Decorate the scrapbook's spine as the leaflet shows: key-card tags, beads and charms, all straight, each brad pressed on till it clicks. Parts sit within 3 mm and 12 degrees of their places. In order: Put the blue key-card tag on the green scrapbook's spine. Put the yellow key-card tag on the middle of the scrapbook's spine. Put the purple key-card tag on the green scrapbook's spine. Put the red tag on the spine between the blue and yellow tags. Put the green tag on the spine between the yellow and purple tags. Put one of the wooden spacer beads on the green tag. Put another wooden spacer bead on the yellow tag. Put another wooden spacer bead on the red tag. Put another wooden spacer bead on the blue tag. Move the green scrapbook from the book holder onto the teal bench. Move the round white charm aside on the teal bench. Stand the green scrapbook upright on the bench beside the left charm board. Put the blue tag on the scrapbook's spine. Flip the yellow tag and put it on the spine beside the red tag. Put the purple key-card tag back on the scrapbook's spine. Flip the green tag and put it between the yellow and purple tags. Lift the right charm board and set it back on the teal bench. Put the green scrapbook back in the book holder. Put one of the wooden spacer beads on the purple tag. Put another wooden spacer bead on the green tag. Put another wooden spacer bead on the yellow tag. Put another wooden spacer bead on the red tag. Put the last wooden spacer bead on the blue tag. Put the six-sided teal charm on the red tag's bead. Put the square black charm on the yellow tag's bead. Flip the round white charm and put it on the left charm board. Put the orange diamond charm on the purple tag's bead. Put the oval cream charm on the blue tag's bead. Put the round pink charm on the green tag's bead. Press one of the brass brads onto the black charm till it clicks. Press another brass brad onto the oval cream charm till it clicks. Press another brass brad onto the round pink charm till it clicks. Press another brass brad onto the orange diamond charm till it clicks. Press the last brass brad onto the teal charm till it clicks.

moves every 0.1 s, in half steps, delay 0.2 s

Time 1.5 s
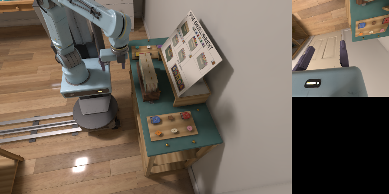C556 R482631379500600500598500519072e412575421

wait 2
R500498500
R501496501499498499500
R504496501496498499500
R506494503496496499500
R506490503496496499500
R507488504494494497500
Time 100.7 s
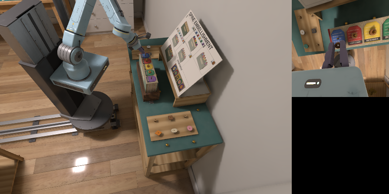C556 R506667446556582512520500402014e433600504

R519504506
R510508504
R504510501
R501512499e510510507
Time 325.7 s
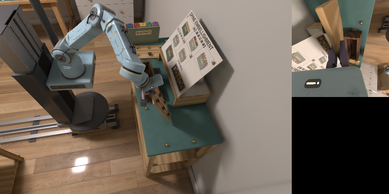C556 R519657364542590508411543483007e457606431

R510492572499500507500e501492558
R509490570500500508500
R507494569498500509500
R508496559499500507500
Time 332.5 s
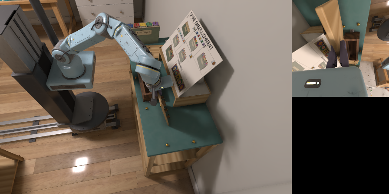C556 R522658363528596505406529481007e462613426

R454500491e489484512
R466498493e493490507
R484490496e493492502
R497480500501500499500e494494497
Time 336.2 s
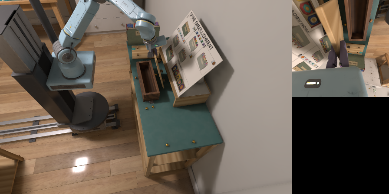C556 R520656428527596505406528482007e445597478

R487502496499500501500
R484496496499500501500
R489494498500500503500
R500484500500500503500
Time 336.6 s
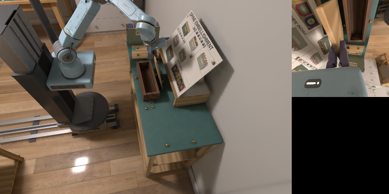C556 R520658427525597505405526481007e446598478

R510474504500500503500
R509474519503500506500
R503480535506500505500
R495484547510500507500
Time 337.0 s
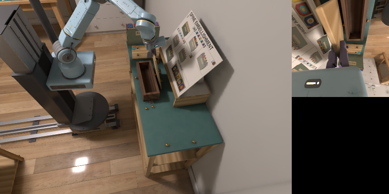C556 R519655428523597505405523481007e445598477

R491488554512500508500
R493490556512498508500e491496510
R493492556512498508500
R494494554512500508500
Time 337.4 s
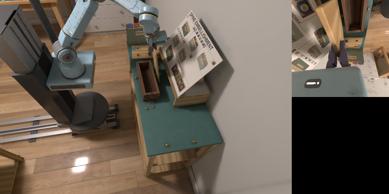C556 R519651437517598511403519483007e443596478

R495494553512500508500
R498498544510500507500
R503506530507498507500
R502514515
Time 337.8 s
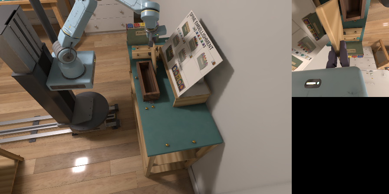C556 R517650449510597520402514483007e441595479

R503520503
R502512489500500500500
R505502477
R504500484493500499500
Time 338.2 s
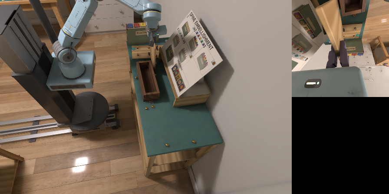C556 R518653453507597523402511483007e442596480

R503502497486500498500
R500502503
hold
R499498499
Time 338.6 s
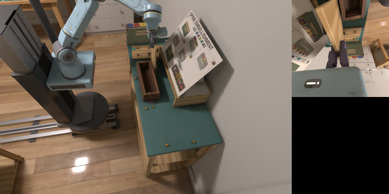C556 R519654451508598517402511482007e443597481

hold
R500498500499500499500
hold
R499504507493500499500
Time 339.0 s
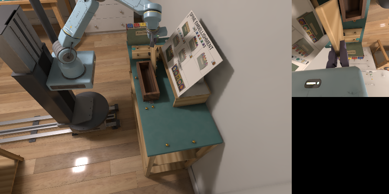C556 R518654451508598517402511482007e443597481

R497510519479500497500
R499510510477500495500
R503504479486500498500
R509502449496500499500
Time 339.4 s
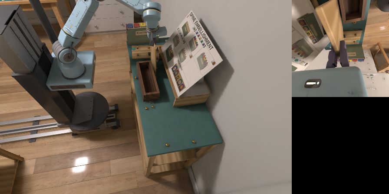C556 R518655452509599509402511482007e442598486

R512500443
R510498444
R511498440
R513498441
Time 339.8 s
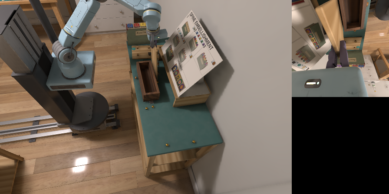C556 R520656444510599502402511481007e445600485

R512498443
R510500444
R512498443
R512498443
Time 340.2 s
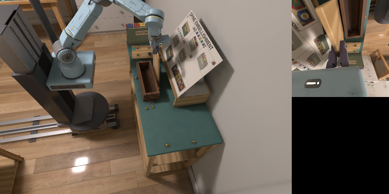C556 R522656432510599503402511481007e450602477

R510498442
R510500444
R510500444
R512498443
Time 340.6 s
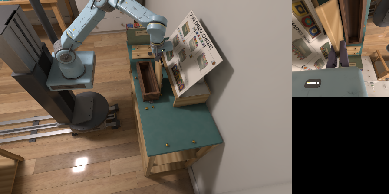C556 R525656419510599502402511481007e455604468

R512498443
R510498450
R508498461
R502492477499500499500
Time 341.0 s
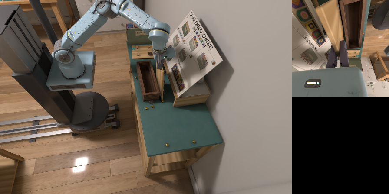C556 R527656406510599502402511481007e460607458

R493484493498500496500e496496504
R489478503500500494500
R490482505501500496500
R497488489
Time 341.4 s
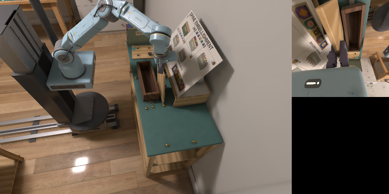C556 R528655401512599502403512481007e461608454

R503494470501500496500
R506500452503500494500
R509502440503500494500
R511502434500500494500
